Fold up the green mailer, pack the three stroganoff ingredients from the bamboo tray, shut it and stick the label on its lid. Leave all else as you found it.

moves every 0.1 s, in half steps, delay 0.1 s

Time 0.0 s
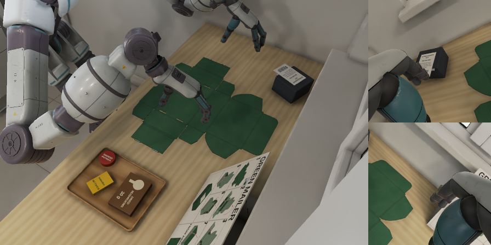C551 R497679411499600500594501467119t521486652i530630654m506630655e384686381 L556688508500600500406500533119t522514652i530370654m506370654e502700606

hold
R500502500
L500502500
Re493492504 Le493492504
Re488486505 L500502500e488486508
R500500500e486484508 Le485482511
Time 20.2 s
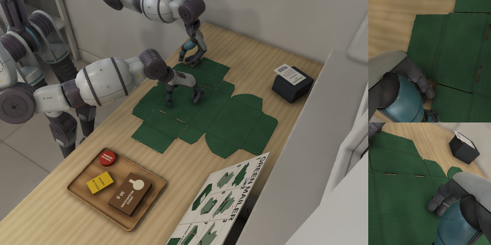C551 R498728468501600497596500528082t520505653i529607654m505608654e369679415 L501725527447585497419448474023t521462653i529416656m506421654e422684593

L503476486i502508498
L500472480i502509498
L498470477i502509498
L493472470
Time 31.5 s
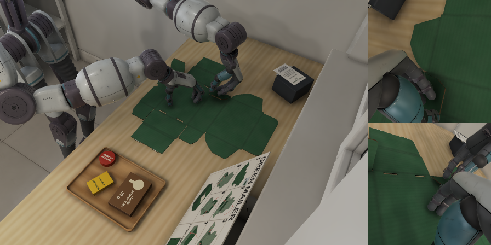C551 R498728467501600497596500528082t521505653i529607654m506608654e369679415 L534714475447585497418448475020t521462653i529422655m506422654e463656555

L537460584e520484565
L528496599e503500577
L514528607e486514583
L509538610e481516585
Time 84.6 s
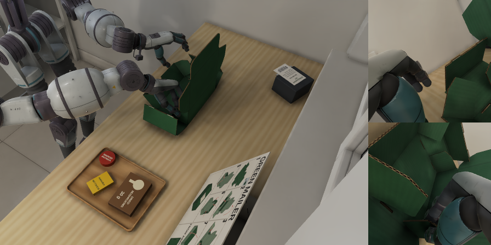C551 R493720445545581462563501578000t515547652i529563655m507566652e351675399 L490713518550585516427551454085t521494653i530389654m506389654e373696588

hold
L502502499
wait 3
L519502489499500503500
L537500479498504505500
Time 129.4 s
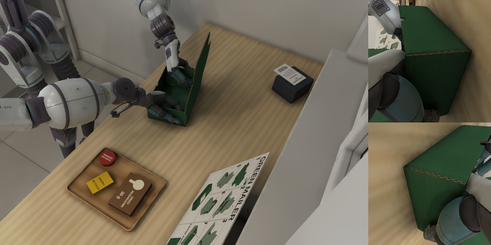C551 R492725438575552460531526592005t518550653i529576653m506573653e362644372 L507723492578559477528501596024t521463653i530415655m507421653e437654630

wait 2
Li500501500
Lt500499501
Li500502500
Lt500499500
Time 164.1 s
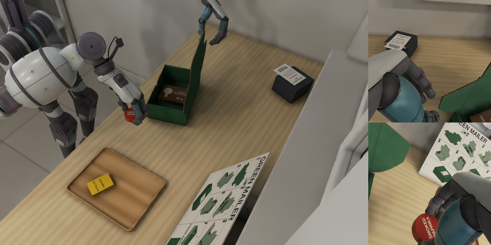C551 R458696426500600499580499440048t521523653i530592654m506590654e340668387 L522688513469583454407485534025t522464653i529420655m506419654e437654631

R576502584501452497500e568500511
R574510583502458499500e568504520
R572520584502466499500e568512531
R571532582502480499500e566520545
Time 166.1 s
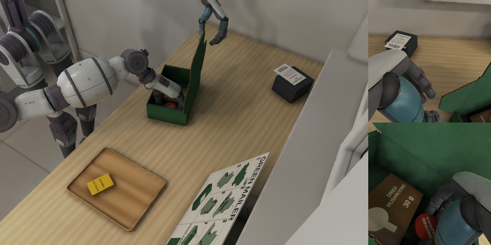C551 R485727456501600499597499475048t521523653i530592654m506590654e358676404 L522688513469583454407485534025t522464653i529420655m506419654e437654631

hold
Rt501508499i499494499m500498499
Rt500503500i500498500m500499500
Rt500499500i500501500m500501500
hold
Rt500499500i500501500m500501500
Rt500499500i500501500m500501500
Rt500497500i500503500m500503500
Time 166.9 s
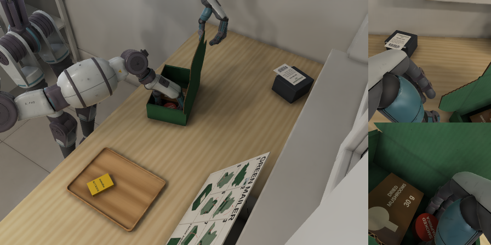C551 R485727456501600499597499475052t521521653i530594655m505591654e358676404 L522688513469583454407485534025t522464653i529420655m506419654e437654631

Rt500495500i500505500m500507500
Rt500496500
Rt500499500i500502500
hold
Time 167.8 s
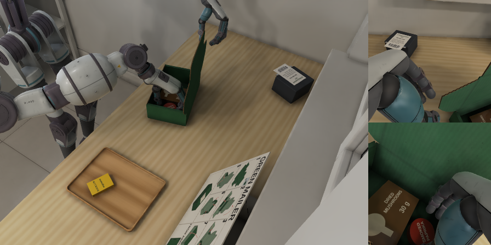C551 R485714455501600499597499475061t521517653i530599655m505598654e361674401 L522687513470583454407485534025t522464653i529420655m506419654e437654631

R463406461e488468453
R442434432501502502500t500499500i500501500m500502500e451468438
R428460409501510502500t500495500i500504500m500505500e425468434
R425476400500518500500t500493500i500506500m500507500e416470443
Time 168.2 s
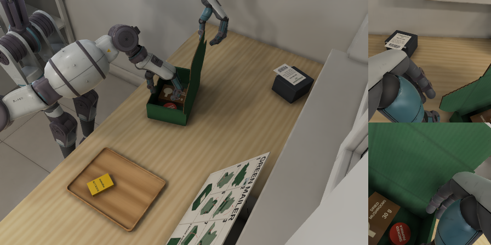C551 R476697446501600500596499473062t521517653i530599655m505599654e353667390 L522688513469583454407485534025t522464653i529420655m506419654e437654631

R430488395500526500500e414472453
R433498396501530502500e417474460
R434502396501532502500e420472463
R434502394498532501500e421468465
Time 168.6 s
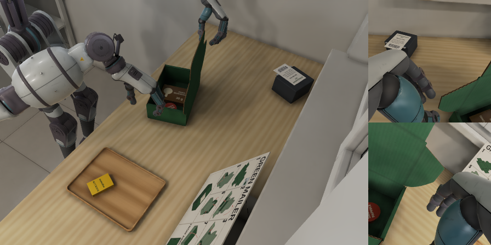C551 R462695425501600500590499456074t521511653i530605655m505605654e335661380 L522688513469583454407485534025t522464653i529420655m506419654e437654631

R436504393498532501500e421466469
R434508396500532500500e423462473
R434516396500530500500e423460475
R435526397499528503500e426458476
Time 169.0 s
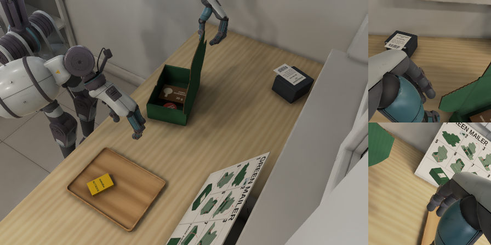C551 R448696403501600500577499436074t521511653i530605655m505605654e318653374 L522688513470583454407485534025t522464653i529420655m506419654e437654631

R438534398499524503500
R441540401498522501500
R440550404500520500500
R445550410500518500500e446462487
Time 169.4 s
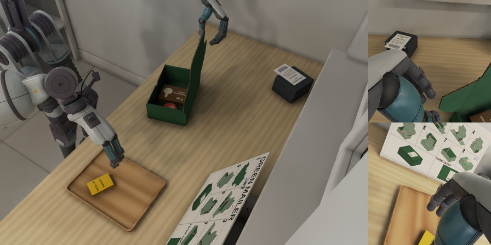C551 R436704382501600500565500424074t521511653i530605655m505605654e304645371 L522688513469583454407485534025t522464653i529420655m506419654e437654631

R465530441
R487512480
hold
hold
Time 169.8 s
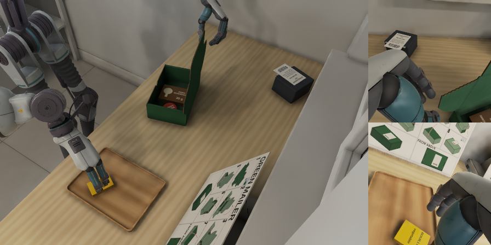C551 R429709372501600500560500420074t521511653i530605655m505605654e300641369 L522688513470583454407485534025t522464653i529420655m506419654e437654631

hold
hold
R501536497500510500500t501503500i500498500m500497500
R503568497500518500500t501506500m500499500
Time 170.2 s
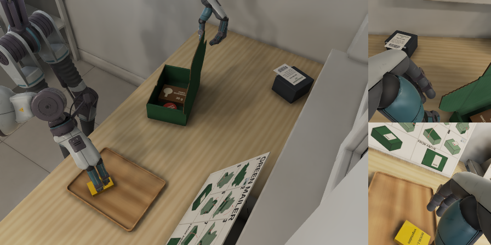C551 R430709372501600500560499420074t521511653i530605655m505605654e300643370 L522688513469583454407485534025t522464653i529420655m506419654e437654631

R502578499500514500500t500503500
R502558499t500502500m500499500
R500544500t500505500i500496500m500498500
R498534501t500502500i500497500m500497500
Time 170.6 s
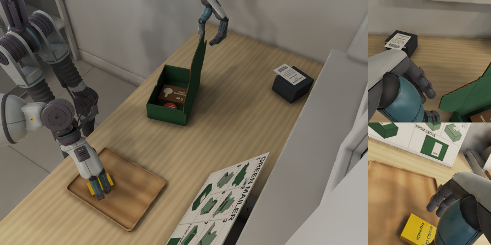C551 R430723371501600500553500415068t521515653i530603655m505604654e302651376 L522688513469583454407485534025t522464653i529420655m506419654e437654631

R498518501t500501500i500499500m500499500
Rt500504500i500497500m500498500
Rt499500500i500499500
Rt500501500
Ri500499500m500499500
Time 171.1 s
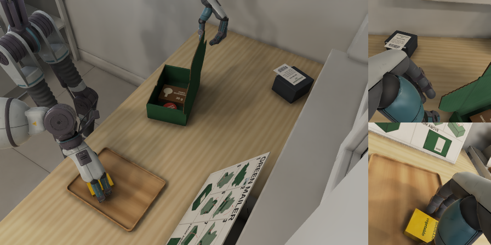C551 R430727371501600500553499415061t521519653i530599655m505600654e302652377 L522688513469583454407485534025t522464653i529420655m506419654e437654631

Rt500504500i500495500m500495500
Rt500508500i500491500m500492500
Rt500511500i500489500m500490500
Rt500510500i500489500m500489500
Rt500499500i500499500m501500500
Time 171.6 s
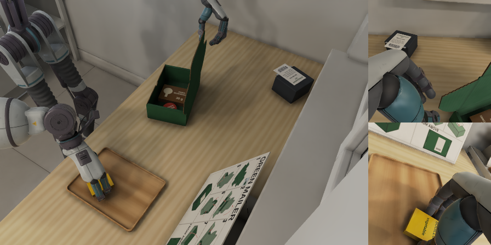C551 R430727371501600500553499415047t521525653i530591655m505592655e302652377 L522688513469583454407485534025t522464653i529420655m506419654e437654631

Rt501503499i500498499m500501499
R500502500t501508498i499496498m500501499
Rt501511498i499494499m500498499
Rt501509499
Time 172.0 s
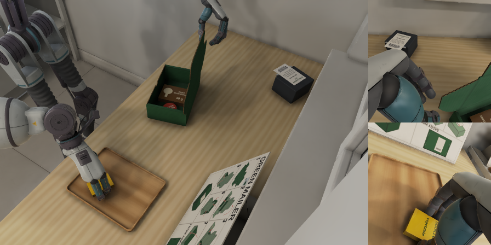C551 R430727371501600500553499415047t521525653i530591654m506592654e302652377 L522688513469583454407485534025t522464653i529420655m506419654e437654631

Rt501510499i500492499m500496499
hold
hold
R500452500e501476482
R501406502e502458469
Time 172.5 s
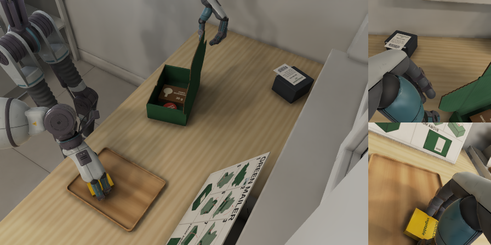C551 R430726371501600500553500415045t521525653i530591655m506591654e301651376 L522688513469583454407485534025t522464653i529420655m506419654e437654631

R505378507e504452465
R508388518501496502500
R525404542501492502500
R539428568501488502500
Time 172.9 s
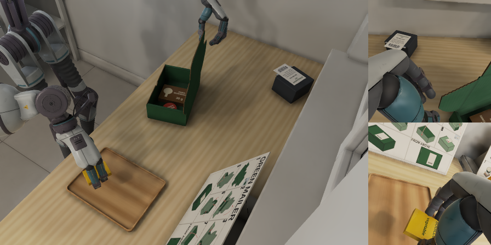C551 R431703374501600499555499416045t521525653i530590655m506591654e304644370 L522688513469583454407485534025t522464653i529420655m506419654e437654631

R550460589501484502500
R559482599500482500500e571550523
R560496602500482500500e576554528
R558500603500482500500e575552532
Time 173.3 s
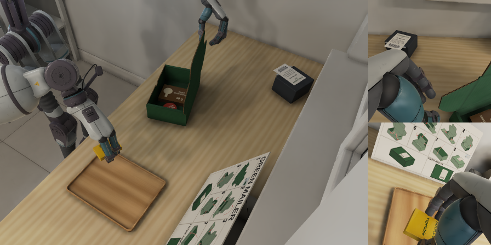C551 R442696392500600500564499423045t521525653i530590655m506591654e317654374 L522688513469583454407485534025t522464653i529420655m506419654e437654631

R558502601501482502500
R558500601500482500500
R558504601502482499500
R558504601502482499500e575536541
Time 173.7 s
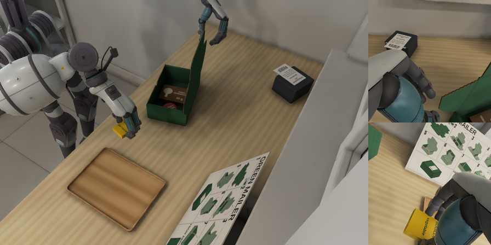C551 R453696414500600499573500432045t521525653i530590655m506591654e333664383 L522688513469583454407485534025t522464653i529420655m506419654e437654631

R558500601502480499500e579530542
R558500601500480500500e578528544
R558504601500482500500e578528549
R559500601502482499500e579522551
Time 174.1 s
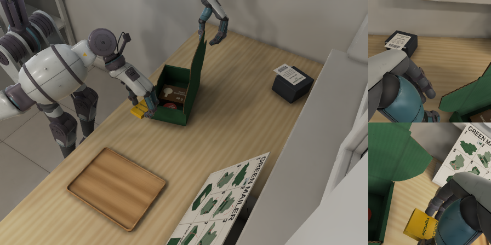C551 R465697435499600499582500443045t521525653i530590655m506591654e350670393 L522688513469583454407485534025t522464653i529420655m506419654e437654631

R558502601502482499500e575520552
R558502601502482499500e574516555
R559508601499484498500e573514557
R560518598499486498500e570512561
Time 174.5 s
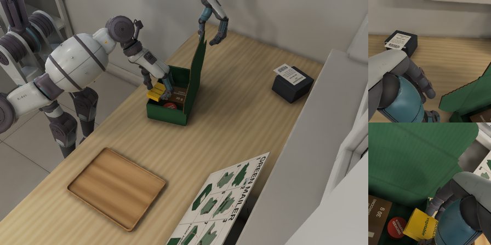C551 R477697456499600500588500453045t521525653i530590655m506591654e366674404 L522688513469583454407485534025t522464653i529420655m506419654e437654631

R562534591t500510498i500492499e563514564
R559542579
R539530549502500499500
hold
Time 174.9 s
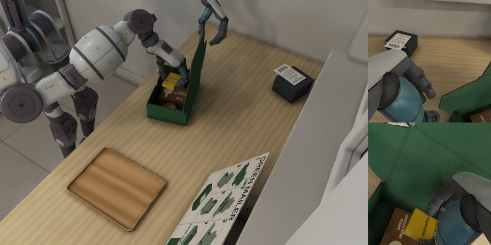C551 R490704474500600499591500458045t521525653i530590655m506591654e377676417 L522688513469583454407485534025t522464653i529420655m506419654e437654631

hold
hold
hold
hold
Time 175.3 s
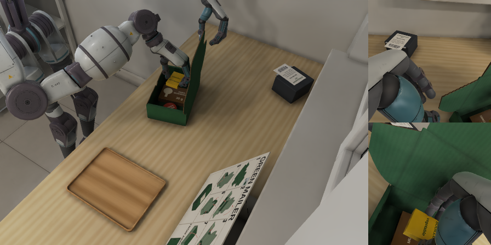C551 R490704474500600500591500458045t521525653i530590655m506591654e377677416 L522688513469583454407485534025t522464653i529420655m506419654e437654631

R504526500
R504554498
R501574497
R501572497e482510504
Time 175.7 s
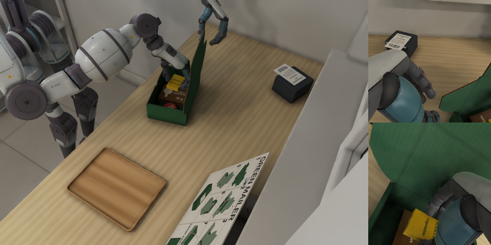C551 R491712475499600500591500458045t521525653i530590655m506591654e374678418 L522688513469583454407485534025t522464653i529420655m506419654e437654631

R500558500
R500540500
R500518500
R500506500
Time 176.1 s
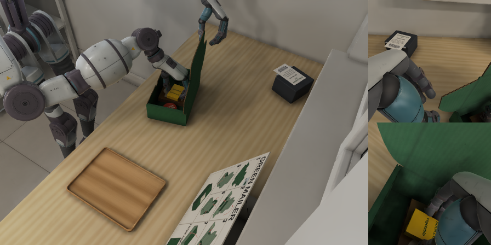C551 R491722474500600500591500458045t521525653i530590655m506591654e372680419 L522688513469583454407485534025t522464653i529420655m506419654e437654631

hold
hold
R500500500500500500500
hold
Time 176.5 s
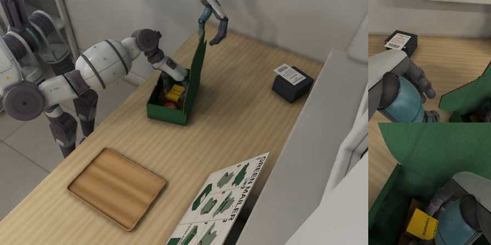C551 R491722474500600500591500458045t521525653i530590655m506591654e372680419 L522688513469583454407485534025t522464653i529420655m506419654e437654631

hold
hold
R500500500
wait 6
Rt502511498m500498500
hold
Rt501506499i500496499
Rt500501500i500499500m500499500
Rt500499500i500501500m500501500
hold
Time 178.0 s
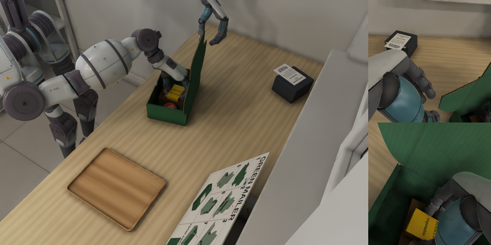C551 R491722474500600500591500458049t521523653i530592655m506593654e372680419 L522688513469583454407485534025t522464653i529420655m506419654e437654631

Rt500499500i500501500m500501500
Rt500499500i500501500m500501500
Rt500495500i500505500m500504500
Rt500495500i500506500m500505500
hold
Rt501499500i500502500
hold
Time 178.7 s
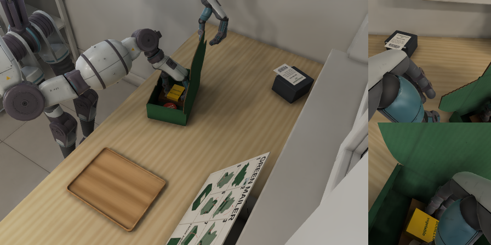C551 R491722474500600500591500458059t521518653i530598655m505598654e372680419 L522688513469583454407485534025t522464653i529420655m506419654e437654631

hold
R500454500t500504500i500496499m500497500
R500408500t500506500i500494499m500495500
R503378497501498502500i500495500e537474484
R502384495500496504500t500504500i500496500m500495500e544468481
